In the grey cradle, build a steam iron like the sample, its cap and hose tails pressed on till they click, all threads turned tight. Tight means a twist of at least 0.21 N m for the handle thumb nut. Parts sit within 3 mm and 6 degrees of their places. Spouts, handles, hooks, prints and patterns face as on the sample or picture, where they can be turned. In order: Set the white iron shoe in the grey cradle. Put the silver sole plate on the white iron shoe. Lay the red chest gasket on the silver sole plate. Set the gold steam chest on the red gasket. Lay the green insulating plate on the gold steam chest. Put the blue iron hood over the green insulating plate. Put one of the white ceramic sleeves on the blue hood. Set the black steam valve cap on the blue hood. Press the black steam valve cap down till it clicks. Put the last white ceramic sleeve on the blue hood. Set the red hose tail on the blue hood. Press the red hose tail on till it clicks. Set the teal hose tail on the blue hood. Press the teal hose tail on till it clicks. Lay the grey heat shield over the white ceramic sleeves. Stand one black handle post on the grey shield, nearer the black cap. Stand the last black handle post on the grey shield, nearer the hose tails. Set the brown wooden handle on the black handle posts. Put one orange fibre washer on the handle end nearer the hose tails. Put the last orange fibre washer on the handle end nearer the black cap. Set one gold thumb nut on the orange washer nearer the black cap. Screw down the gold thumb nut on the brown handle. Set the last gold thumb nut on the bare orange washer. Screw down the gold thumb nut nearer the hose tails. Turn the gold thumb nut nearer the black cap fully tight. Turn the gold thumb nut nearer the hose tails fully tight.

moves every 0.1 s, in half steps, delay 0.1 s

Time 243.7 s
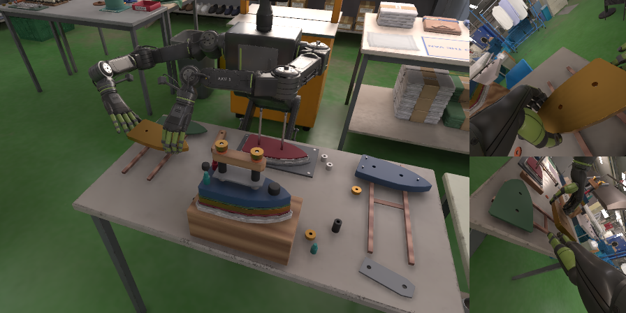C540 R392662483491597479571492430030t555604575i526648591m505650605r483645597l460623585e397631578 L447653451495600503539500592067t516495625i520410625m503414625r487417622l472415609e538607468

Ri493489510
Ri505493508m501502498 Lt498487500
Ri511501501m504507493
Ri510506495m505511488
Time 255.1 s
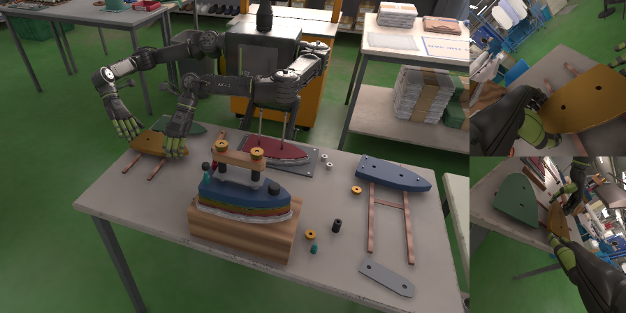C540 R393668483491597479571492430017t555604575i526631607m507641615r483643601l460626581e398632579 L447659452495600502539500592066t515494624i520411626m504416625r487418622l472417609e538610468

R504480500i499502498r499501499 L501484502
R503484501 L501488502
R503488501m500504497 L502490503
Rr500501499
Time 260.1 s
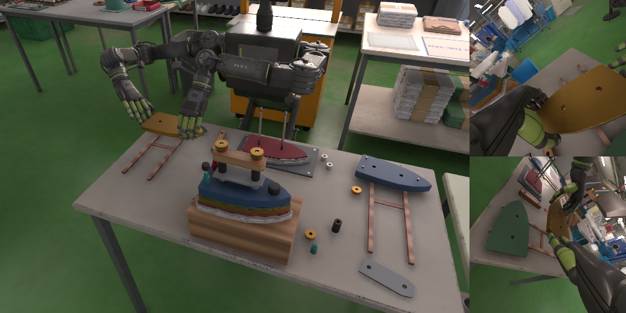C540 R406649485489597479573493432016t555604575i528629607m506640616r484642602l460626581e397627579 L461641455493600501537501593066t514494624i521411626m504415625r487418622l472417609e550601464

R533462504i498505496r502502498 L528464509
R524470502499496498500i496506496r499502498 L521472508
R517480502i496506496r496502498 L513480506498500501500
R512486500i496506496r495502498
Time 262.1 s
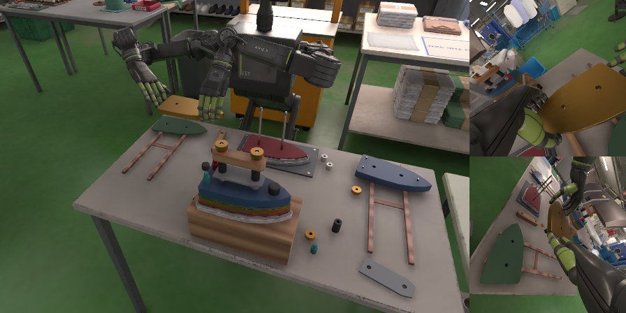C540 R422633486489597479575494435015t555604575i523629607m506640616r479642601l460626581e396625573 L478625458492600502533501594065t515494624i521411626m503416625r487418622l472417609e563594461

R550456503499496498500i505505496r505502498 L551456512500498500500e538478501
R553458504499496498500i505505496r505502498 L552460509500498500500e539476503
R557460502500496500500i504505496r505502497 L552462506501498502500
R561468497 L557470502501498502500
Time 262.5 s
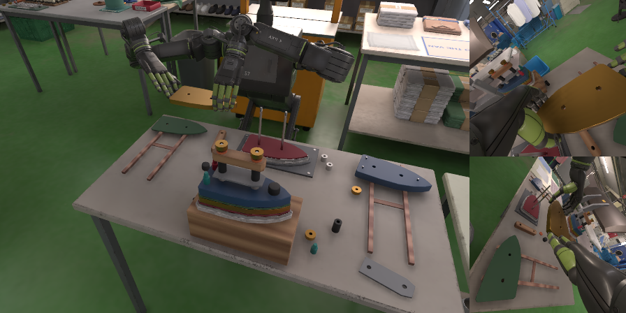C540 R432625487490597479576494436016t555604575i527629607m506640616r483642601l460626581e396624566 L489618459492600502531501595065t514494624i521411626m503416625r487418622l472417609e572589461

R565476492500496500500i500505496r502502498 L559476498
R566484489497496499500i497506496r500502498 L561484494
R565490488i496506496r497502498 L562490491
R566496487i496506496r496502498 L561496490500500500500
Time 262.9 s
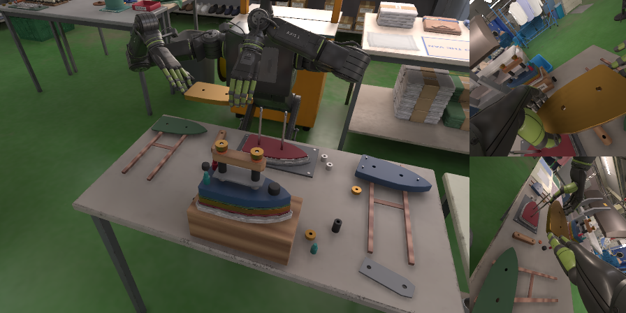C540 R444621485489597478577494437016t555604575i527629607m506640616r484641602l460626581e398623556 L501614458491600502531501595065t514494624i521411626m503416625r487418622l472417609e583589461

R565496485i496505496r496502498 L560498488
R565498485i498505496 L561498485
R565498485i501505496r500502498 L562498487
R565498485i505505496r503502498 L562500487500500500500e560510516
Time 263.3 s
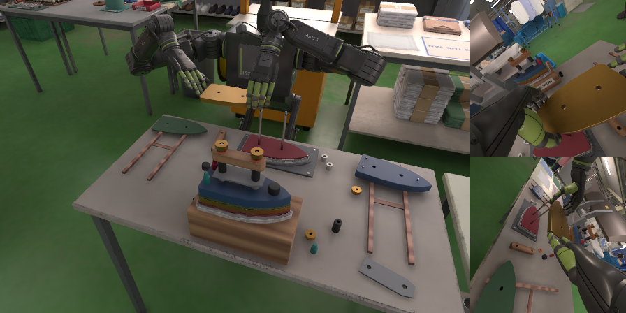C540 R457621481490597478578494437016t555604575i522630607m506640616r480642601l460626581e401623546 L514614455491600502530501595065t515494624i521411626m503416625r487418622l472417609e596592462

R565498485r505502498e519490454 L562500487
R565498485i505505496e523490452 L560498488
R565498485i505505496r504502497 L560498488
R565498485i503505496 L560498488
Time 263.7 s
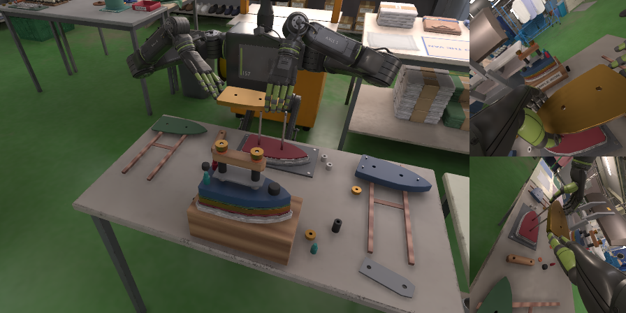C540 R470622478489597479577494437016t555604575i526630607m506641615r483642601l460626581e405621536 L527615451492600502530501595065t514494624i521411626m503416625r487418622l472417609e609595466

R565496485r502502498 L559498486
R564496486i498505496r499502498 L557498487
R561498485i496506496r497502498 L554498489
R550498490r495502498 L543498494
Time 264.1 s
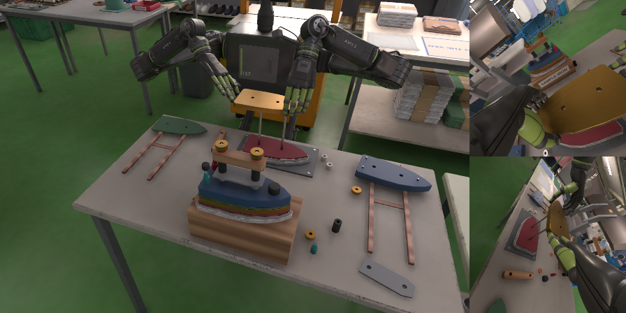C540 R484622474489597479577494437016t555604575i527630607m506640616r484641602l460626581e412620525 L540615448491600501530501595065t514494624i521411626m503416625r487418622l472417609e621599471

R535498493i496505496r495502498 L530498496
R520496498i498505496r497502498 L514496501
R509494499i500505496r500502498 L504496502
Ri504505496r504502498 L499496503
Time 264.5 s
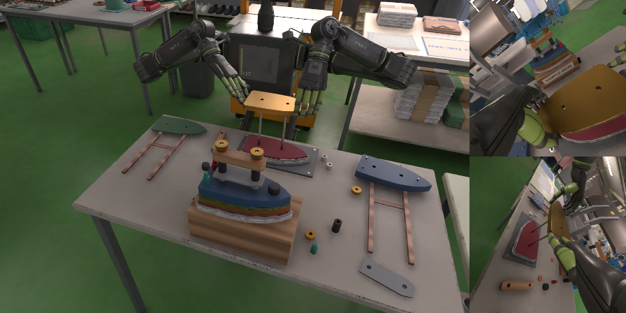C540 R490623473490597479578495437016t555604575i523630607m506640616r479642601l460626581e416619520 L546616446491600501530501595065t515494624i521411626m503416625r487418622l472417609e627602475

Ri505505496r505502498
Ri505505496 Lt502487500m501501500
R503496501i505505496r505502497
Ri503505496
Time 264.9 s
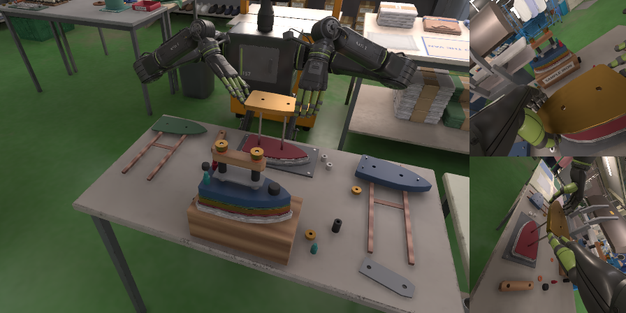C540 R490623473490597478577494437016t555604575i527630607m506641615r483642601l460626581e417618520 L547616446491600501530501595065t514494624i521411626m503416625r487418622l472417609e627602476

Ri501505496r503502498
Ri497506496r501502498
Ri496506496r499502498
R501494502499498498500r497502498 L496496505t505486500
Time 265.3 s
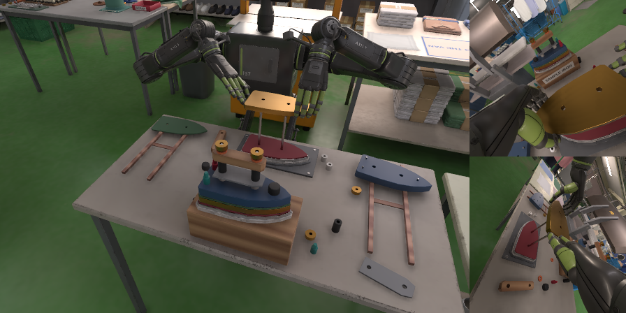C540 R490623473490597478577494437016t555604575i527630607m506641615r484642602l460626581e417619520 L547616446492600501530501595065t513494624i521411626m504416625r487418622l472417609e627602476

R497500499499496498500i496505496r497502498 L494502506501500502500
R494504497499496498500 L491508508501498502500
R494506497 L491510505
R497506499500498500500i501505496r502502498 L493508504
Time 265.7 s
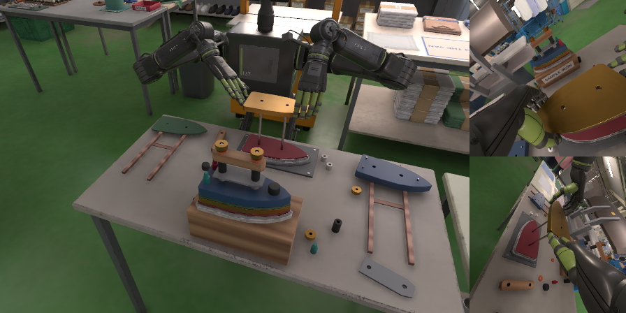C540 R489624472490597479579494438016t555604575i523630607m506641616r481642601l460626581e416620520 L546617446491600502528501596065t515494625i521411626m504416625r487418622l472417609e627602475

R500506500i504505496r504502498 L496508505
R503506501i505505496r505502497 L498506504
R503506501i505505496 L498506504501500502500
R501506502499498498500i504505496r504502497 L496506505
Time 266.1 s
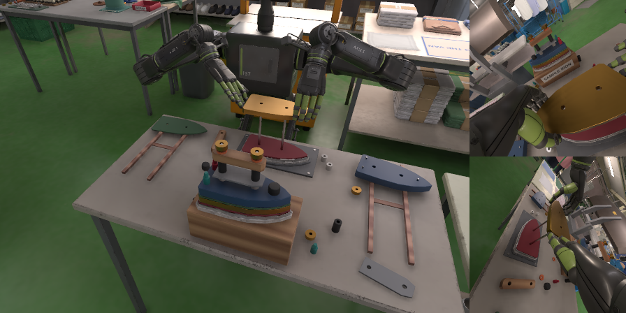C540 R489626472490597479579495438017t555604575i526630607m506641615r483642602l460626581e416621521 L546620446491600502528501596065t514494625i521411626m504416625r487418622l472417609e628603476

Rr502502498
R501500502i500505496r500502498
Ri498505496r497502498 L496496505
Ri496506496r495502498
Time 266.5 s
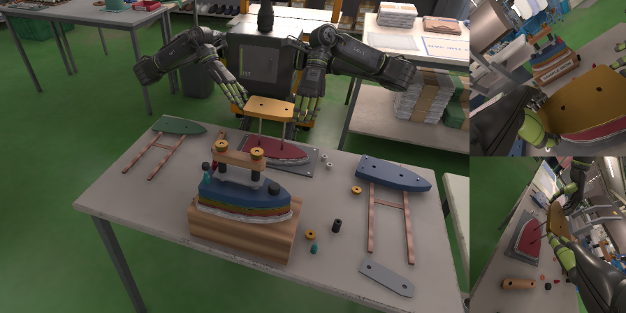C540 R489628472490597479579495439016t555604575i527630607m506641615r485641603l460626581e415622521 L546621446491600502528500596065t514494624i521411626m504416625r487418622l472417609e628604476

Ri496505496r495502498
Ri496505496r496502498
Rr499502498
Ri500505496r502502498
Ri502505496r505502498
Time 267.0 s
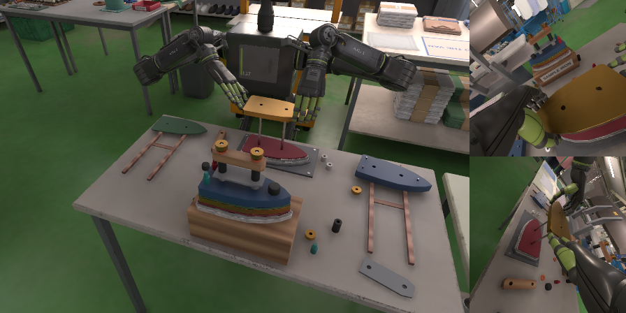C540 R489627472490597479579495439017t555604575i523630607m506641615r479642601l460626581e415622521 L546621446490600502528501596065t514494624i521411626m504416625r487418622l472417609e628604476

Ri504505496
Ri505505496 L496498505
R503504501i505505496r505502498 L496506505t506487500i499512500
R503514501 L496514505
R502522503i502505496 L497520502
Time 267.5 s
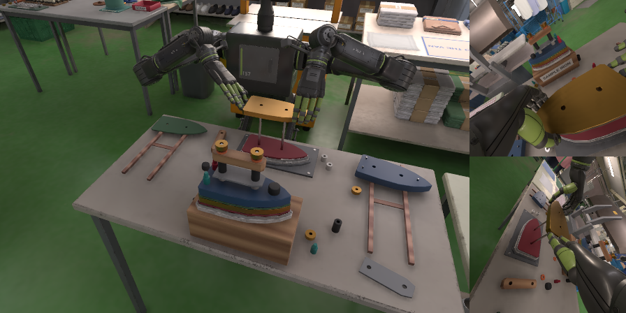C540 R488628472490597479579495438016t555604575i527630607m506641615r483642601l460626581e415622521 L546622447491600502528501596065t514494624i521411626m504416625r487418622l472417609e628604476

R502522503i499505496 L497522502
R502526503i497506496r501502498 L496526505
R501528502i496506496r500502498 L498530504500500500500
R501534502i496505496r499502498 L498534504
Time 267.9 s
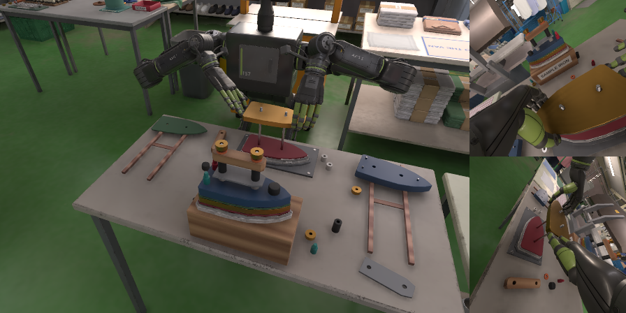C540 R488634472490597479578495438017t555604575i526631607m506641615r484642601l460626581e415626523 L546627446490600502528501596066t514494625i520412626m504416625r487418622l472417609e630607477

R501538502i497505496r499502498 L497538502e506508506
R501540502i499505496r499502498 L497540502
R500540500i502505496 L498540504
R501542502i505505496r501502498 L496540505
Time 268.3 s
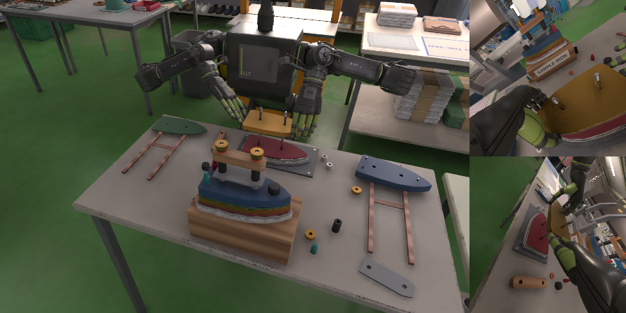C540 R488642472490597479579495439017t555604575i522632607m506641615r482643601l460626581e414631526 L546636446491600502528500596066t515495625i520412626m504416625r487418622l472417609e631609478

R501542502r502502498 L498540504
R501540502i505505496r503502498 L498540504
R503538501i505505496 L498538504
R504532502r501502498 L498532504
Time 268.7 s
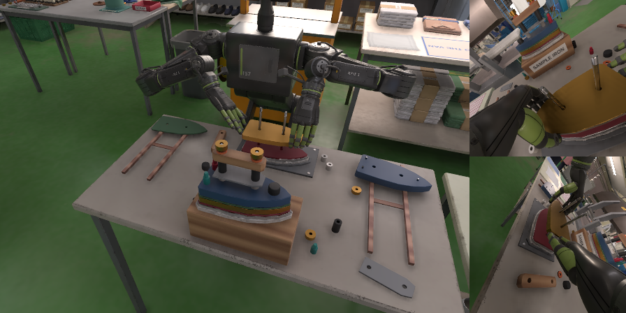C540 R488652472490597479579495438017t555604575i525631607m506641615r483643601l460626581e413637529 L546646446491600502529500596066t515495625i520412626m504416625r487418622l472417609e633613479

R504524502r499502498 L496524505
R504512502i502505496r498502498 L496514505
R504504502i500505496r496502498
Ri499505496r496502498 L497498502
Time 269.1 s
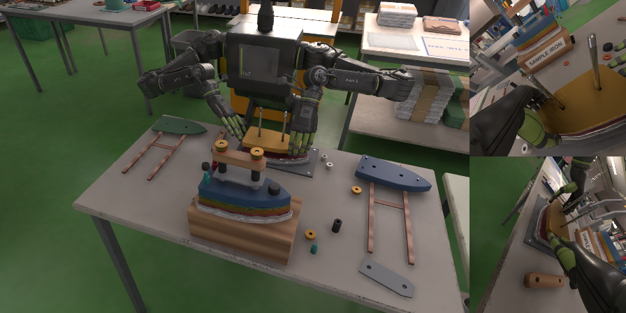C540 R488658472489597479578495438017t555604575i527631607m506641615r483642601l460626581e413640531 L546652446491600502528500596066t514494625i520412626m504416625r487418622l472417609e634615480

Ri498505496
Rr500502498
Rr503502498
Ri502505496r505502498
Ri503505496r505502498
Ri503505496
Ri503505496r505502497 Lt505486500i501511500
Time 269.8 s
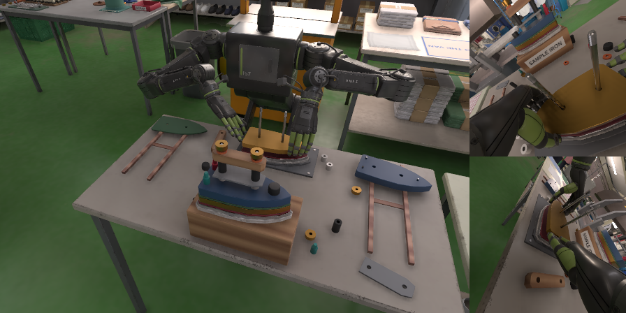C540 R488659472490597479578495438017t555604575i526631608m506641615r481643600l460626581e413641531 L546652446491600502528500596066t514495625i520412626m504416625r487418622l472417609e634615480

R501496502i502505496 L496496505
R501498502i501505496r505502497 L496498505
R501500502i499505496r503502497 L498502504
R499500503i498505496r500502498 L498504504
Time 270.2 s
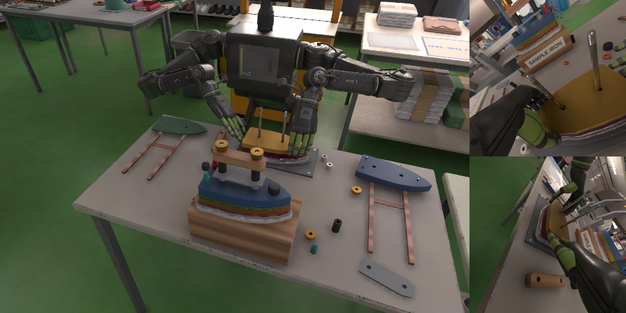C540 R488659472490597479579495438017t555604575i527631608m506641615r485641602l460626581e413641531 L546653446491600502528500596066t514494625i520412626m504416625r487418622l472417609e634616480

R498500504i497505496r497502498 L498502504
R495502503i497505495r495502498 L499502503
R493502504i498505496r495502498 L499504503
R493502504i500505496r498502498 L499504503
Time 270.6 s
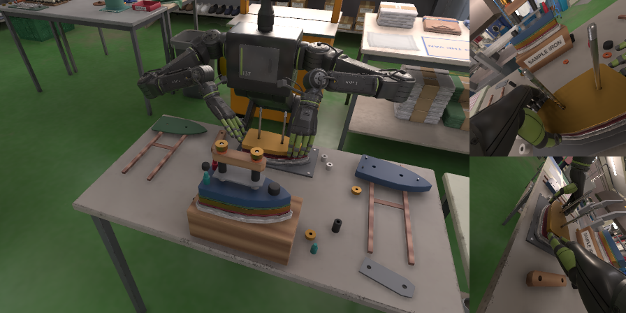C540 R487660472490597479579495439018t555604575i523632606m506641615r482643600l460626581e413641532 L546654446491600502528500596065t515494625i521412626m504416625r487418622l472417609e634616480

R495500503i503505496r501502498 L499502503
R495502503i505505496r502502498 L499502503
R493502504i505505496r501502498 L499502503
R491500505i505505496r500502498 L499502503
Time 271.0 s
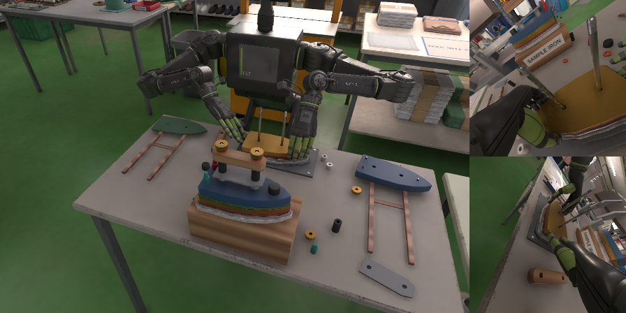C540 R486661473490597479579495439020t555604575i525637603m506641615r482645598l460626581e412642534 L546656446491600502528500596065t515494625i521411626m504416625r487418622l472417609e634617480

R492498507i505504495 L499500503
R490496506i504504495r500502498
R488494507i501505495 L499498503
R487494505i498502498r500501498 Lt502486499m500501499
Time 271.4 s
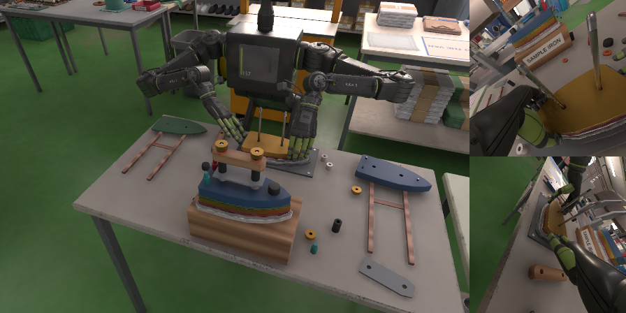C540 R484661473490597478579494439022t555604575i530642598m506642615r482647595l460626581e411641536 L546656446491600502529500596065t516494625i521411626m504416625r487418622l472417609e634617480

R489494504i497501499r500502498
R493494504
Ri499500500
Rr501500500
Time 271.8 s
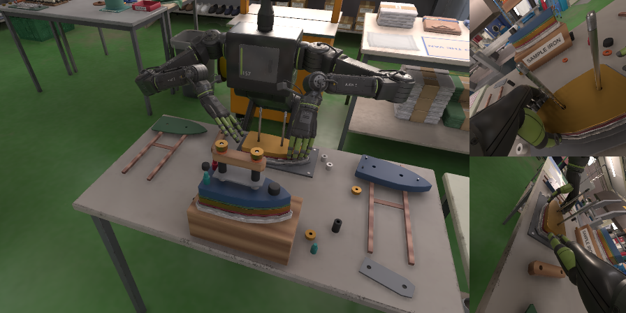C540 R483660474490597479579494439023t555604575i527643596m506642615r482648594l460626581e409641537 L546656446491600502528500596065t515494624i521411626m504416625r487418622l472417609e634617481

Rr500499502
hold
Rr499500500
Rr500502498
hold
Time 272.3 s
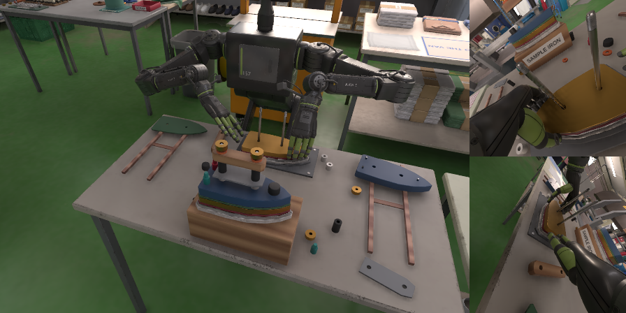C540 R483660474490597479579495439023t555604575i527643597m506642615r482646596l460626581e409641537 L546656446491600502528501596065t515494624i521411626m504416625r487418622l472417609e634617481

R497498502
Rr500499501
R497500502
Rr500498502
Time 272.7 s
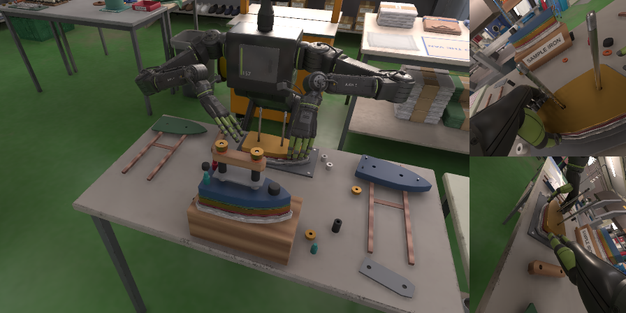C540 R482660474490597479579495439023t555604575i527643597m506642615r482648594l460626581e409641538 L546656446491600502528501596065t515494624i521411626m504416625r487418622l472417609e634617481

Rr500498502 Lt501487500
R499498503r500498502
Lt501493500i500506500
Lt501500500i500499500m500499500
Lt500502500i500498500m500498500r500498500l500498500
Lt500504500i500496500m500496500r500495500l500495500
Lt500510500i500490500m500488500r500485500l500487498
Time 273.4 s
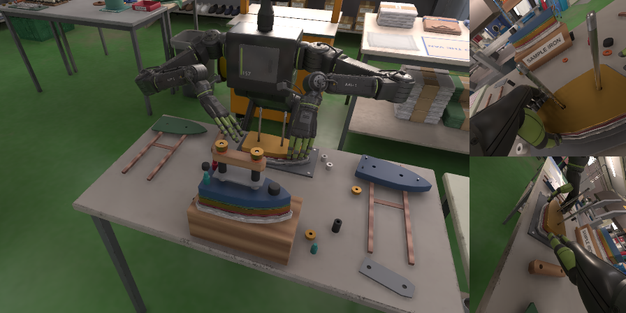C540 R482660474490597479579495439023t555604575i527643597m506642615r482645597l460626581e409641538 L546656446491600502528500596068t515495624i521409626m504415625r487417622l472416609e634617481

Ll500488497
Lt500505500i500498500
Lm500497500l500497499
Lt500499500
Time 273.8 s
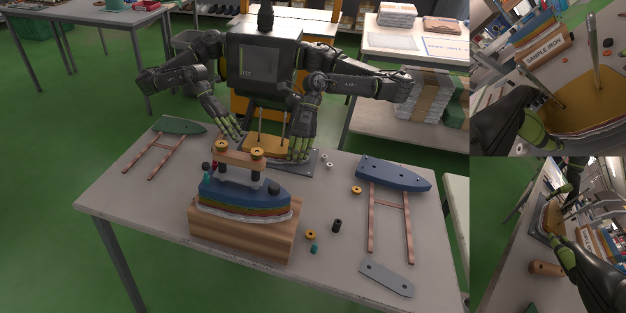C540 R482660474490597479579495439023t555604575i527643597m506642615r482645597l460626581e409641538 L546656446491600502528500596088t515505624i521400626m504404625r487403622l472402606e634617480

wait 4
L497498502
hold
hold
hold
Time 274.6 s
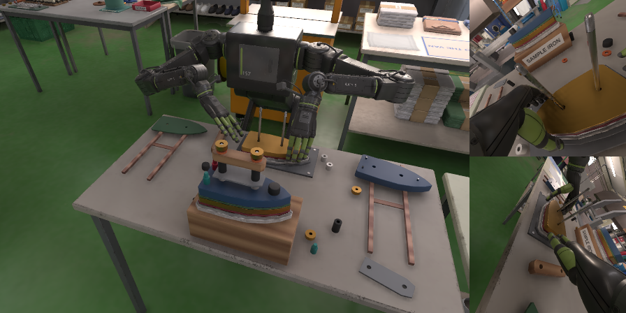C540 R482660474490597479579495439023t555604575i527643597m506642615r482645597l460626581e409641538 L546656446491600502528500596086t515504624i521403626m504403625r487403622l472402606e634617480

R499486503 L501484502
R499472503 L501468502
R501452502 L501446502
R500440500 L499426503
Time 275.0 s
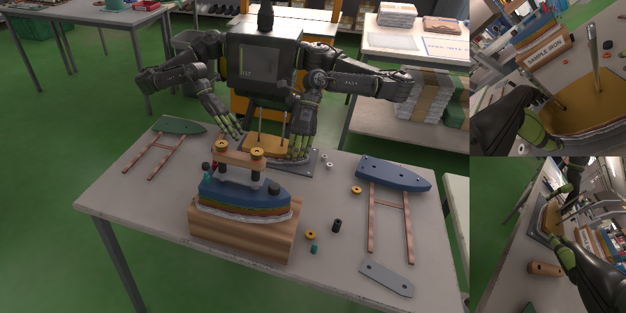C540 R482657474490597479579495439023t555604575i527643597m506642615r482645597l460626581e409639537 L546653446491600502528500596086t515504624i521403626m504403625r487403622l472402606e634616480

R498434501 L500408500500504500500e489464493
R499436503 L500400500500508500500e489460493
R499450503 L499402498499516498500e489464493
R501466502 L498410497499526498500
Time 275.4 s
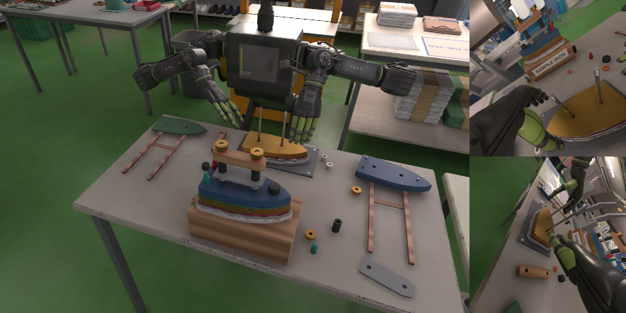C540 R482644474490597479579494439023t555604575i527643597m506642615r482645597l460626581e409632532 L546635446490600503531501595086t515504624i521403626m504403625r487403622l472402606e632609478

R501482502 L495432496499532498500
L498458497499534498500
R498498501 L498476497500536500500
L497484495500536500500
